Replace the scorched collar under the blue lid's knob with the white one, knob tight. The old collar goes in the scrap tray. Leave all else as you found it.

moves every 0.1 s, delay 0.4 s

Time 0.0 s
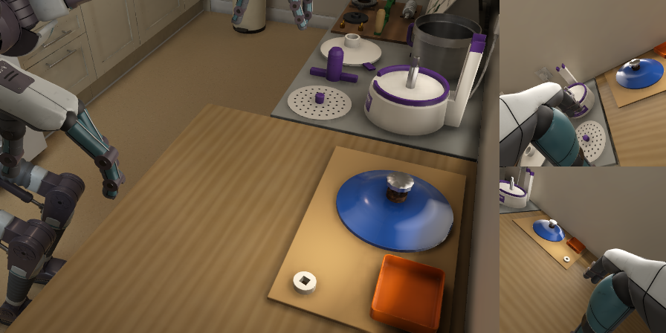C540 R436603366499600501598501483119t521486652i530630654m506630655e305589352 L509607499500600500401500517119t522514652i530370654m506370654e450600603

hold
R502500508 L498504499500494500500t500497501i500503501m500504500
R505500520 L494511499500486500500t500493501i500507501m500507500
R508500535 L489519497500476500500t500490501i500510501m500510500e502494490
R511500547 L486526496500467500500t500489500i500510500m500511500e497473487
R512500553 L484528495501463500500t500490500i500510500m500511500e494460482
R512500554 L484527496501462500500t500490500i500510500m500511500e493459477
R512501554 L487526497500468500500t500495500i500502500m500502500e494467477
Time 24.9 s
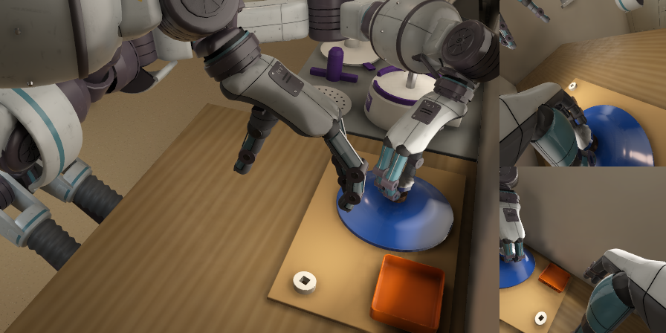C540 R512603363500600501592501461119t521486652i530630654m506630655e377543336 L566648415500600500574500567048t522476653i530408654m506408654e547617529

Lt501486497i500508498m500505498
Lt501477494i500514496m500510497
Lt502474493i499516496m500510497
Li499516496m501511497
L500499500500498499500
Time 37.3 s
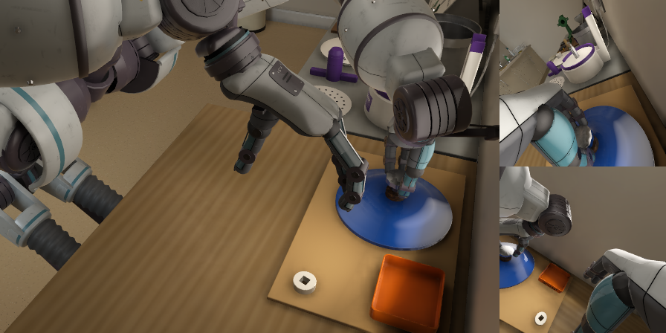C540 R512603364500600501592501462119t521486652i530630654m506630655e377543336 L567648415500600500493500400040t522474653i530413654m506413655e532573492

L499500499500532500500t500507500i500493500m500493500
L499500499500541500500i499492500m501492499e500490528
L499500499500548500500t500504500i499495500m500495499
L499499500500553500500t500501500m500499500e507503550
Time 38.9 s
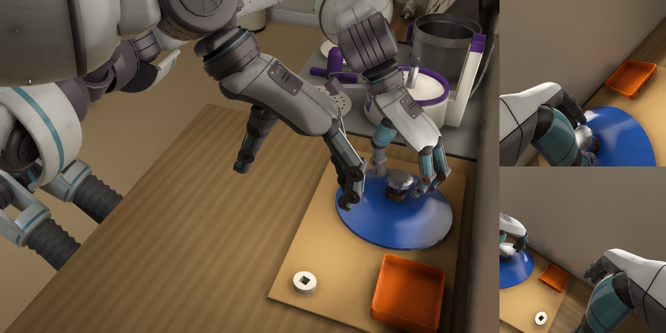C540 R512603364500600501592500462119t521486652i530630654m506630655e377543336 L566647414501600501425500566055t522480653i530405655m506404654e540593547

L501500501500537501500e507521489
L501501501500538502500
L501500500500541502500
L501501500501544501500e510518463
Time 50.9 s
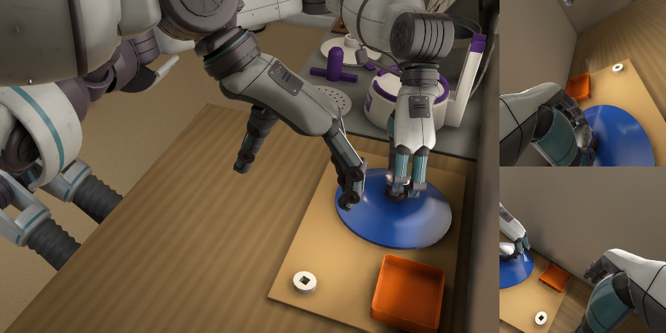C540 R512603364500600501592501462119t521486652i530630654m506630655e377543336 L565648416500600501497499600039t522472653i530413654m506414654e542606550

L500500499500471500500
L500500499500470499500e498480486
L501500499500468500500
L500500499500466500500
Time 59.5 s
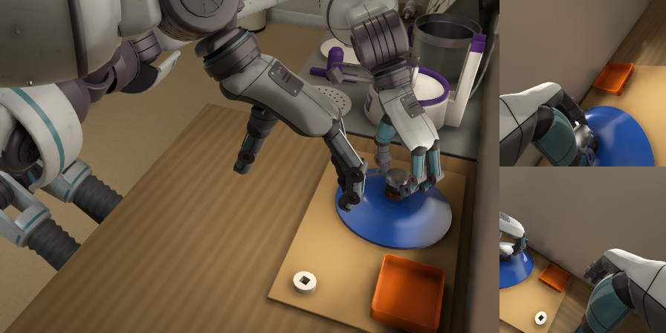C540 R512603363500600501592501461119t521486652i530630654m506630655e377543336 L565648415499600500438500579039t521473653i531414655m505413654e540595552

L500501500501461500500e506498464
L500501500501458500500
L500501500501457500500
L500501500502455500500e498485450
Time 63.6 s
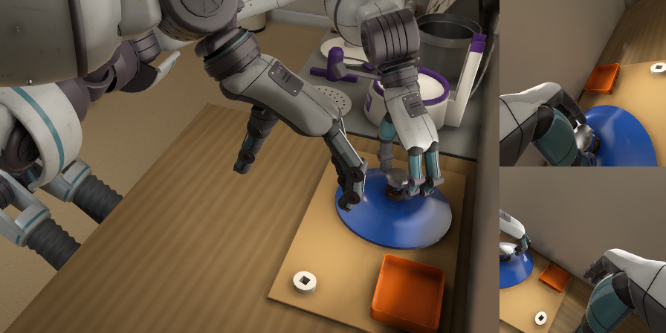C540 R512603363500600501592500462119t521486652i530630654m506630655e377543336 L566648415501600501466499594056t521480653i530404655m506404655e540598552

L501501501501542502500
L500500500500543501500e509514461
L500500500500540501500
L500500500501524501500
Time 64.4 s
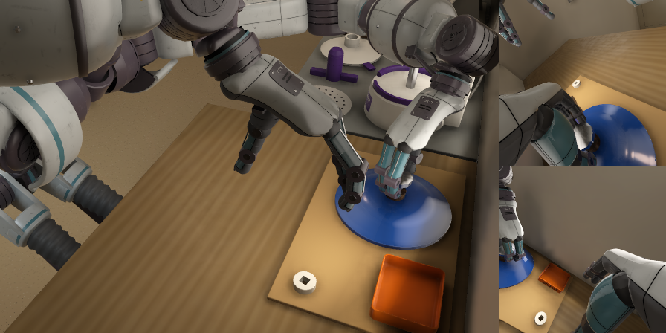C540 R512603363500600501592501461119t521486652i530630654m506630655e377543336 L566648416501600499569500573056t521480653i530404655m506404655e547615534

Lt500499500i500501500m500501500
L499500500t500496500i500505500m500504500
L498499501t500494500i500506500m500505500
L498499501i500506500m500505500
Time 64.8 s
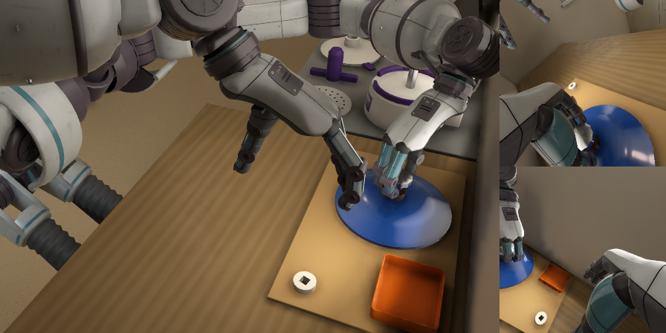C540 R512603364500600501592501462119t521486652i530630654m506630655e377543336 L566648416500600500574500567056t521480653i530404655m506404655e547615530

Lt500496500i500506500m500505500
Lt500496500i500506500m500505500
Lt500501500i500501500m500505500
Lt500495499i500505499m500502499
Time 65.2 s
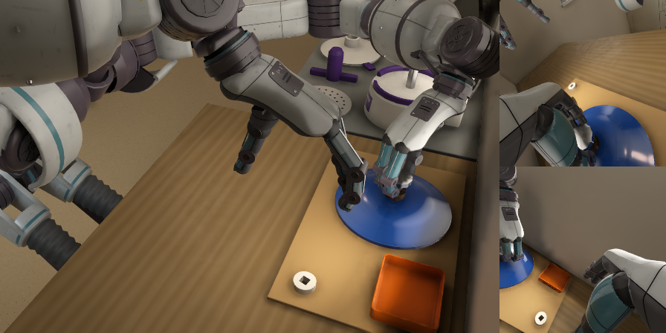C540 R512603363500600501592501462119t521486652i530630654m506630655e377543336 L566648416500600500574499568047t521476653i530409655m506408655e547615531

Lt501484497i500512497m500504498
Lt502474494i500518495m500507497
Lt502473493i500519495m500508497
Lt502473493i499520495m500509497
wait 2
L500500500500498500500
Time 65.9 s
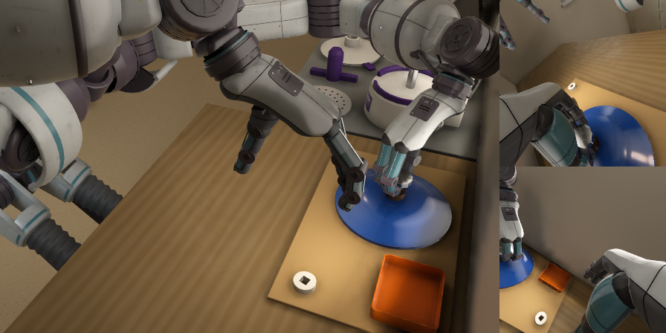C540 R512603363500600501592501462119t521486652i530630654m506630655e377543336 L566648416500600500574500568040t522473653i530413655m506413654e547615531

L500500500500492500500
L500500500500485500500e497496518
L500500500499476500500
L500500500499468500500e494490531
L500500499499462500500
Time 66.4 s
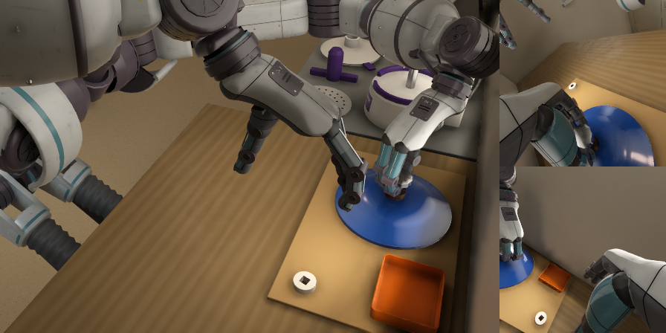C540 R512603363500600501592501462119t521486652i530630654m506630655e377543336 L565648416500600501572500570039t521473653i530413655m506413654e547615531

L500500499499460500500e490480532
L501500500499461500500
L501500499499463500500
L500500499499466499500
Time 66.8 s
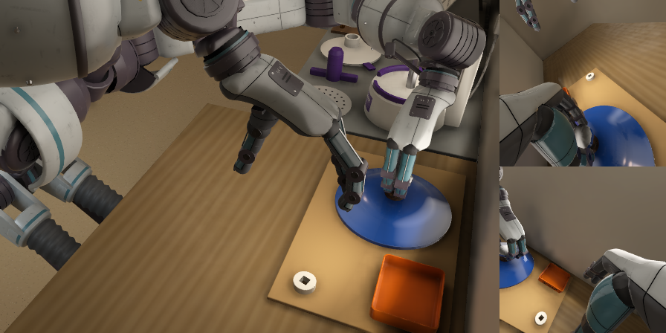C540 R512603364500600501592501462119t521486652i530630654m506630655e377543336 L565648416500600501540499592039t521472653i530413655m506413654e545612541

L500500500500468499500e493477506
L500500500500470500500
L501500500500471500500e495478498
L501500500500471499500
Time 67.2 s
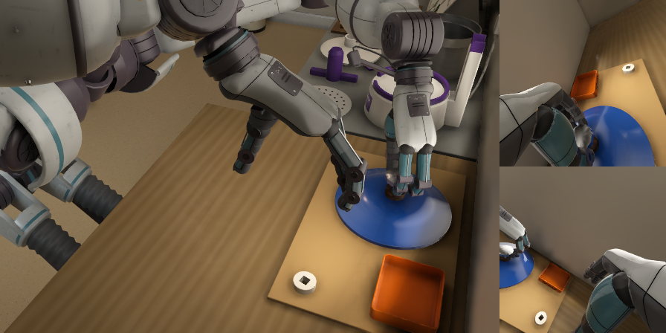C540 R512603363500600501592501461119t521486652i530630654m506630655e377543336 L565648416499600501484499599039t521473653i530413655m506413654e542604551

L500500500500470499500
L500500500500469499500
L501500500500468500500
L501500500501465500500e505495471
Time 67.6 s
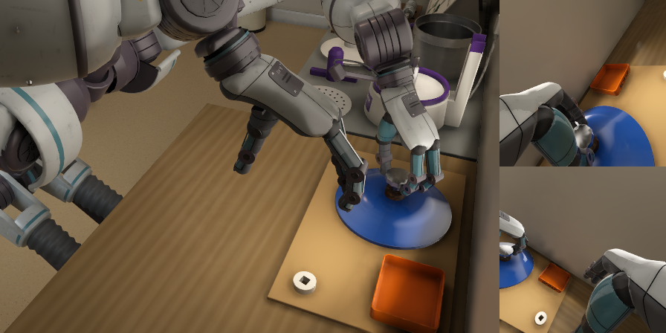C540 R512603363500600501592501461119t521486652i530630654m506630655e377543336 L565648415499600500442499582039t521473653i530413655m506413654e539594552

L501500500501463500500
L501501499501460500500
L501501499501457500500e501486455
L500501500501456500500e499486452
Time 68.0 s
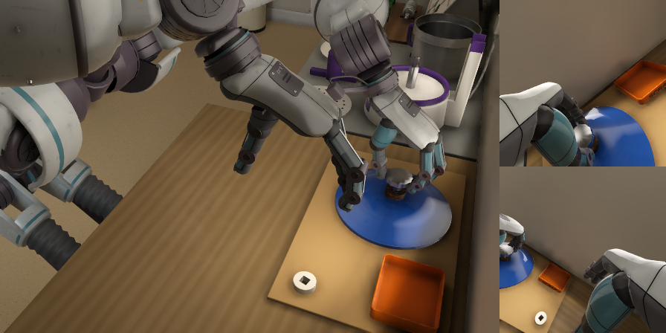C540 R512603363500600501592501461119t521486652i530630654m506630655e377543336 L566648415499600499411499546039t521472653i530413655m506413654e539588546

L500501500501455500500e496484451
L500501500502463500500
L500501500502477500500t504473493m501508498
L500501500501489500500e498496486
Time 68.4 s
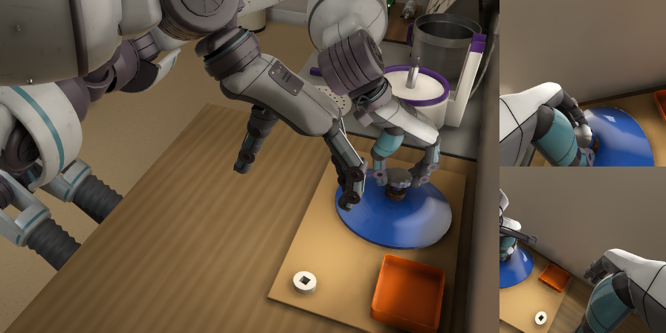C540 R512603364500600500592501462119t521486652i530630654m506630655e377543336 L566648415499600499401499486039t521473653i530413655m505413654e540585530

L500501500500496500500
hold
hold
Lt505474494i500518495
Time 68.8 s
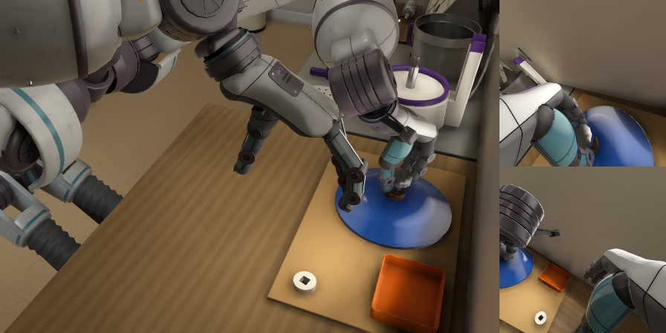C540 R512603363500600501592501461119t521486652i530630654m506630655e377543336 L567648415500600500417500445039t520472653i530413655m506413654e539582514

Lt502488498i500509498m500504499
Lt499500500i499500500m500500501
L501500500500501501500t500501500i499499500m500499500
L501500500500503501500
L501500500500508500500t500500499i500499500m500499500
L500500500500515499500t500501500i500499500m500498500
L500500500500523500500t500504500i500494500m500494500
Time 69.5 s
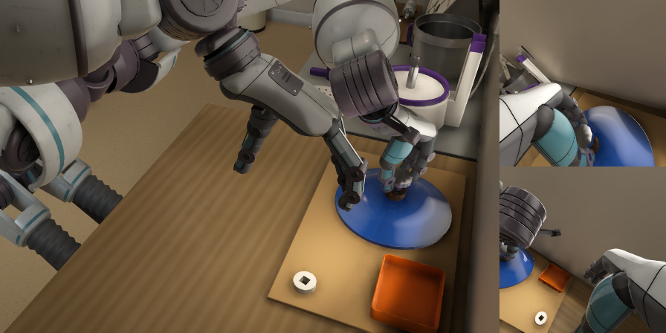C540 R512603364500600501592501462119t521486652i530630654m506630655e377543336 L567647415500600500419500442041t521474653i530413655m506412654e539580513

L500500500500530500500t500506500i500493500m500493500e501503531
L499500500499539500500m500495500
L499499501499545500500t501502500e500511549
L499499502499546500500
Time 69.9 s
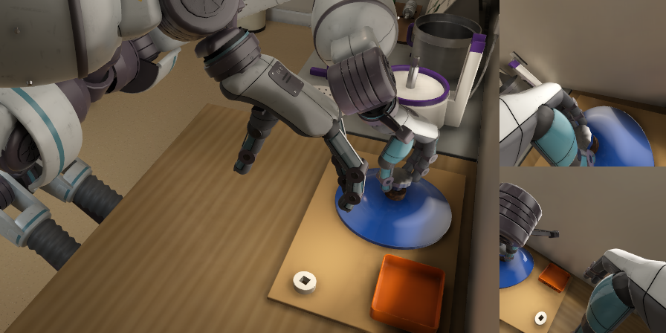C540 R512603363500600501592501461119t521486652i530630654m506630655e377543336 L567647415500600500412500453045t521476653i529411655m506411655e539581516

L500499501499544500500t501499500e499518544
L500499501499538500500t500499500
L500499500498530500500
L500500500498517500500e499509515
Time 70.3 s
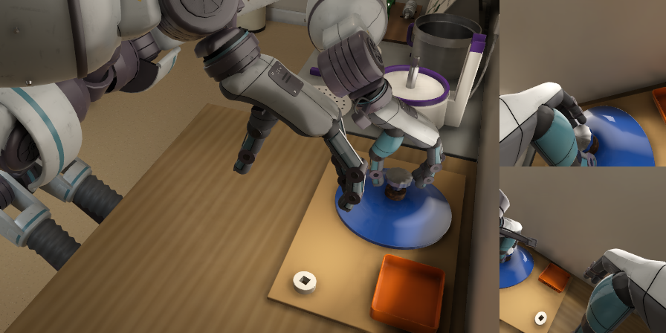C540 R512603363500600501592501462119t521486652i530630654m506630655e377543336 L566648415500600501400500506056t521481653i529404655m506404655e540584532

L500500500499506501500
L500499500
hold
hold
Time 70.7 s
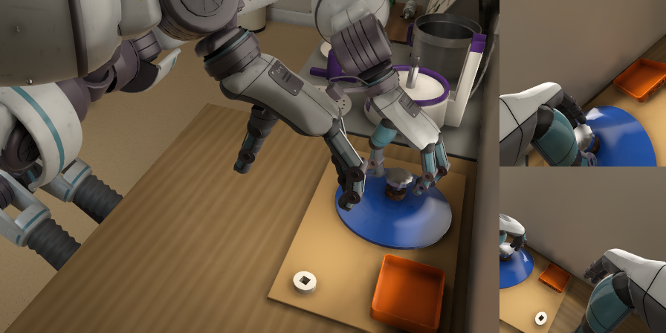C540 R512603364500600501592501462119t521486652i530630654m506630655e377543336 L566648415501600501419500558056t521480653i529404655m506404655e540591546

hold
L500500501
hold
hold
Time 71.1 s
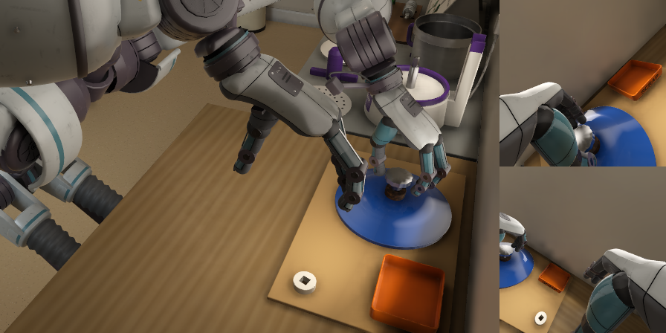C540 R512603363500600501592501461119t521486652i530630654m506630655e377543336 L566647415500600500422500563056t521480653i529404655m506404655e539591548

hold
L499500500t500497500i500505499m500504500
L498500500t500495500i500506499m500505500
Li500506500m500505500
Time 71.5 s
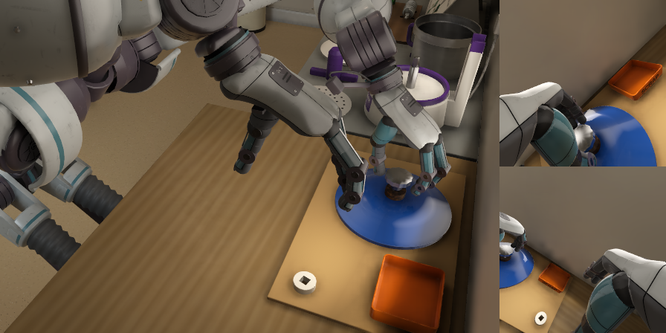C540 R512603363500600501592501462119t521486652i530630654m506630655e377543336 L566647415500600500422500562056t521480653i529404655m506404655e539591548

Lt500496500i500504500m500505500
Lt500497500i501500500m500505500
Lt500497500m500505500
Li500503500m500501500
Lt501487498i500510499m500504499
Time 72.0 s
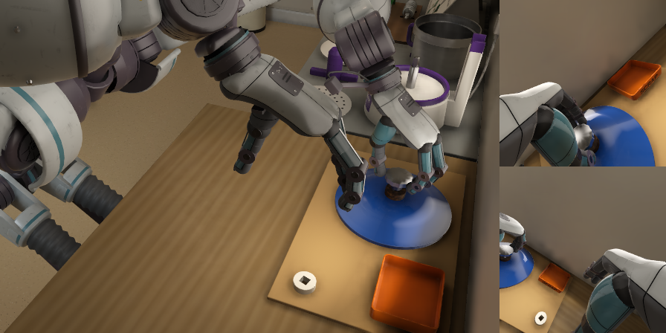C540 R512603363500600501592501462119t521486652i530630654m506630655e377543336 L566647415500600500422500562046t521476653i529410655m506409654e539591548

Lt502477495i499516497m500507497
Lt502474494i500517496m500509497
Lt502473493i499518495m501511496
Lm501511497
L500500500500498500500
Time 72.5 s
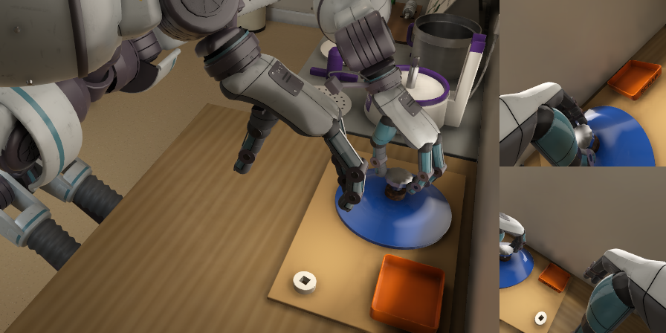C540 R512603363500600501592501462119t521486652i530630654m506630655e377543336 L566647415500600500422500562042t522474653i530411655m506412655e539591548

L500500500500496500500
L500500500500489500500
L500500500500482500500
L500500500500474500500e500486480
L500501500501467500500
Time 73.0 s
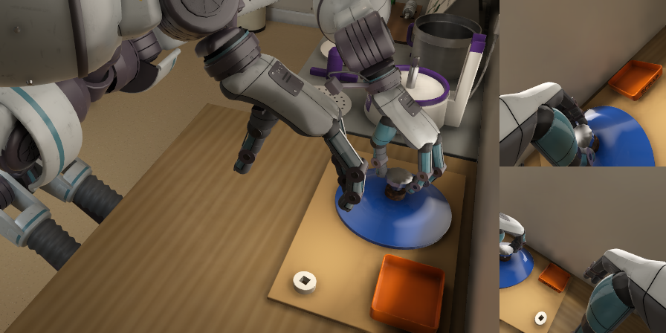C540 R512603363500600501592501461119t521486652i530630654m506630655e377543336 L566647415500600500421500561039t521472653i530413654m506413654e539591548

L501501500501462500500e500482462
L501501500501460500500
L500501500501462500500
L500501500501467500500e499491463
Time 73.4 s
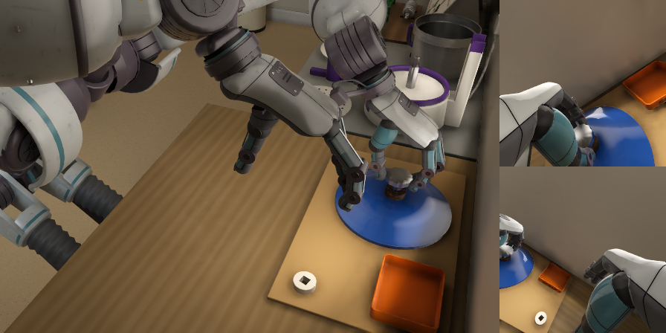C540 R512603364500600501592501461119t521486652i530630654m506630655e377543336 L566647415499600499406499534039t522472653i530412654m506413654e540588543

L500501500501480499500
hold
L500501501501499500500
hold
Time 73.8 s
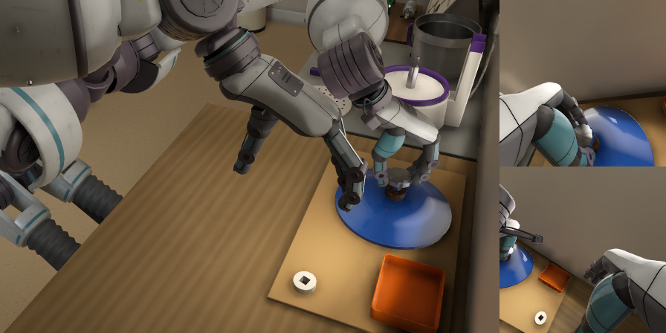C540 R512603363500600501592501461119t521486652i530630654m506630655e377543336 L566647415499600499403499478039t522472653i530413654m506413654e540583527

hold
L500501500500498500500
L500501500500495500500
L500501501500489500500
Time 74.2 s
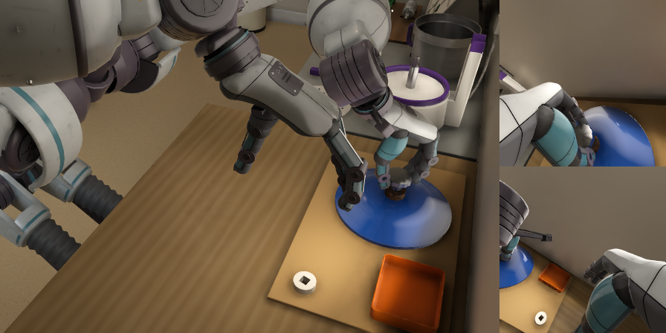C540 R512603364500600501592501461119t521486652i530630654m506630655e377543336 L566647415500600500406500466039t522472653i530413654m506413654e539581521

L500501501500482500500
L501501501500473501500e499499474
L501501501501465501500e497497467
L501499501501458500500e490485461
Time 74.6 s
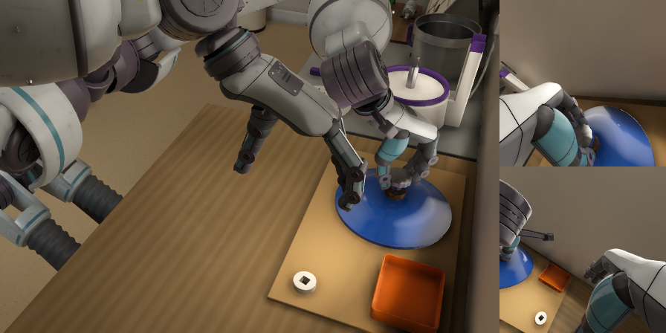C540 R512603364500600501592501462119t521486652i530630654m506630655e377543336 L566647415500600500408500461039t522472653i530413654m506413654e539581520

L501497501501455500500e483474460
L500493501501455500500e481473463
L500490502501459500500e488487472
L501491501500475500500e495497485
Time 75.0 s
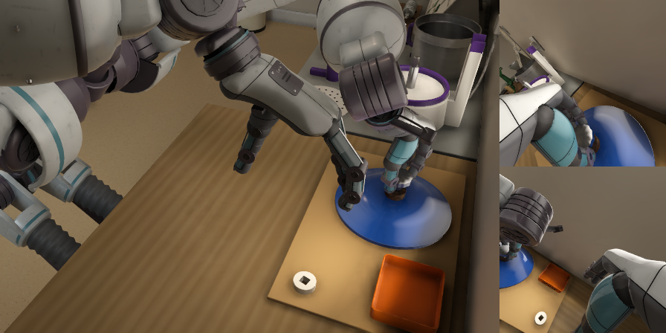C540 R512603363500600501592501461119t521486652i530630654m506630655e377543336 L566647416499600499434499425039t522473653i530413654m506413654e539580510

L501495501
hold
hold
Lt500473493i500516496
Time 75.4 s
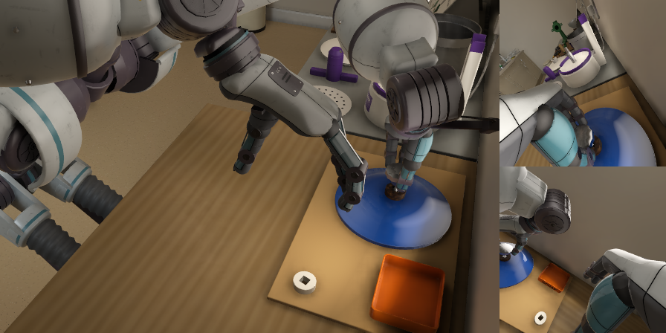C540 R512603363500600501592501462119t521486652i530630654m506630655e377543336 L566644416500600500490500400039t522473653i530414654m506413654e532572495

hold
Rt500501501i500499501m500498500 L501498500
Rt500505501i500495501m500495500 L500489500
Rt500508501i500492501m500492500 L500479501e492485499
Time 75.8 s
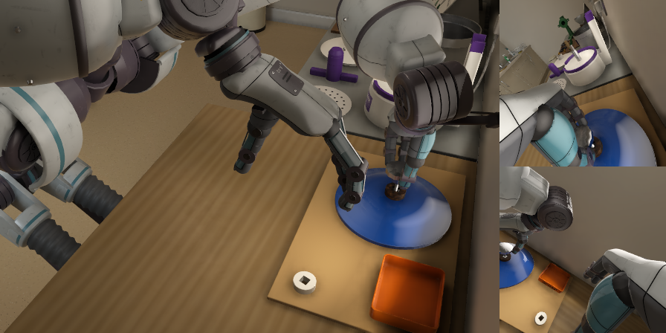C540 R512603364500600501592501462119t521486652i530630654m506630655e377543336 L567643416500600499493499400039t522473653i530414654m506413654e532571494

Rt500511501i500491500m500490500 L499476504500503500500e490480502
R500500501t500511501i500495499m500489500 L498480508500506500500
R508505508500497500500i500497498m500489500 L499488515500511500500
R517511517500494500500t500504499i500496499m500489500 L500495523500517500500
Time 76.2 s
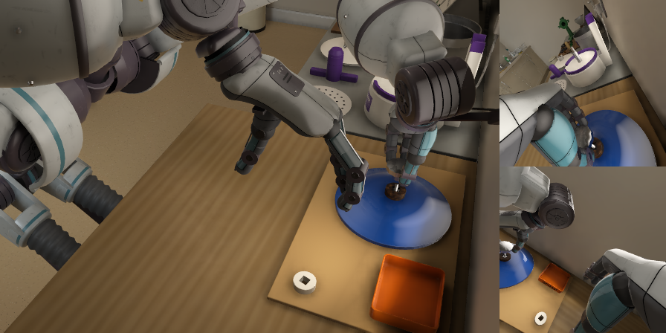C540 R512603363500600501592501462116t521489652i530624655m506627654e377543336 L567640416500600500492500400039t521472653i531414654m506413655e531571494

R527519526500490500500t500502498i500493499m500489500e531499500 L500498533500524500500
R533522533500488500500t500505499i500491500m500495500e543508493 L498499540500529500500e498489559
R535524536500487500500t500508500i500496500m500496500e548509494 L497497543500531500500e496491566
R535525536500486500500t500504500i500495500e548506500 L497498543500531500500e496499570
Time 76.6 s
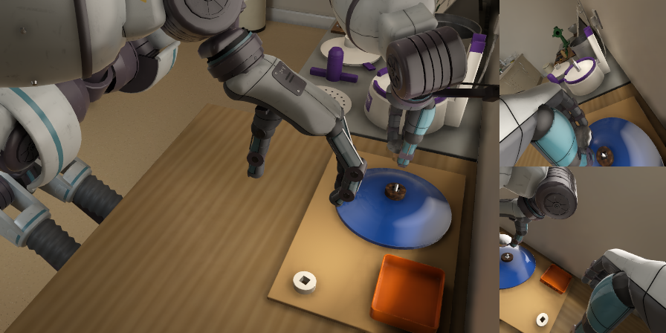C540 R513603365500600501593500463093t521502655i530616655m506615654e379542336 L566633420500600500483500401039t521472653i531414654m506413655e529564499

R536525537500486499500t500504500e550513497 L497498543500531500500e501516574
R537525537501486499500t500501500i500499500e551518497 L497498544500531500500e503532577
R538526536501487500500t500507500i500496500m500497500e552523496 L498499543500532501500e503546578
R537525537501487500500t500502500i500499500m500499500e554529495 L498499543500532501500e500555576
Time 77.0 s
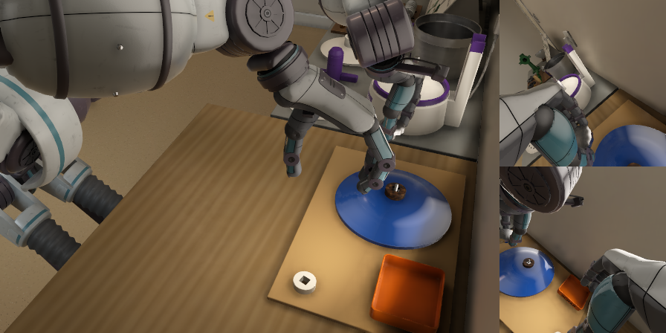C540 R528614379499600500598501482078t521508653i530608655m506605654e396544335 L566633438500600500440500420039t521472653i531414654m506413655e528560523

R536525536500486499500t500503500i500497500m500499500e555538493 L498498543500531500500e491554574
R535524535500486499500t500499500i500501500m500501500e553540496 L497498543499531500500e483551570
R533523533501487499500e549540500 L497498541500530501500e479549564
R530521530501489499500m500501500e543534504 L498499539500527501500e475543555
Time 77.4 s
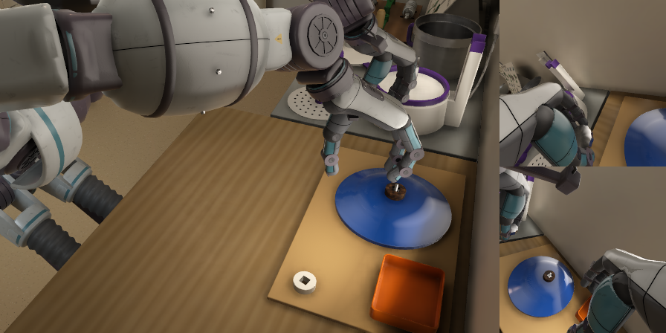C540 R544625395499600500600501502071t521512653i530604655m506603655e418550334 L564632457500600500410500457039t521472653i531414654m506413655e529572555

R523520523501492500500e535538500 L499500529500521501500
R516518516501494500500e529549494 L499499519499514500500e484518526
R510520508501496499500e521549491 L499499508499508500500e492513513
R505520502e511533493
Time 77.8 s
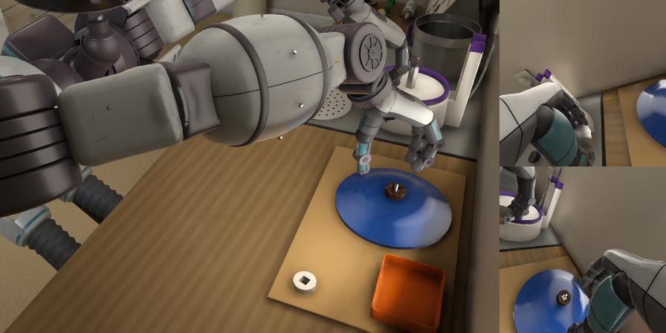C540 R559635410499600500598501522071t521512653i530604655m506604655e441566333 L564631475500600501400500502039t521472653i531414654m506413655e524594585

R502513501 L500499500500500501500
L499499500
hold
hold
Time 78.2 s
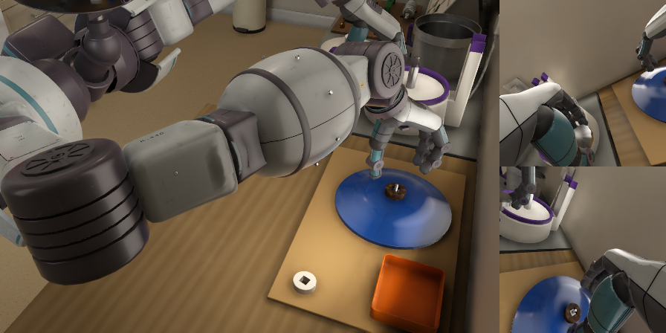C540 R566644416499600500596501530071t521512653i530604655m506604654e455585332 L563631482501600500402501521039t521472653i531414654m506413655e516604598

R500508498t500501500i500499500m500499500 Lt503473493
R501516497t500504500i500495500m500495500
R501519498t500505500
R500517499i500495500m500495500
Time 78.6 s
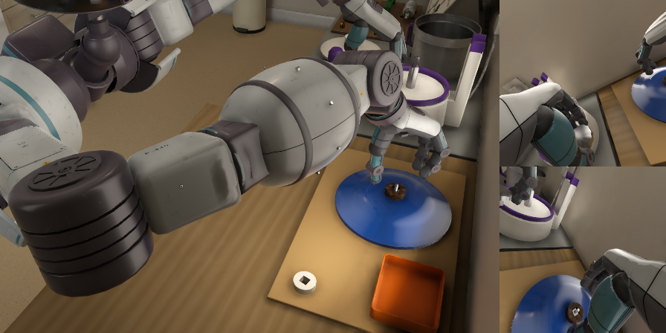C540 R566646417500600500596500530071t521512653i530604655m506604654e456588331 L563631482500600500402500520039t521472653i531414654m506413655e516604598

R500513500t500504500i500495500m500495500
R500509500t500504500i500495500m500495500
R500505500i500495500m500495500
Rt500504500i500495500m500495500
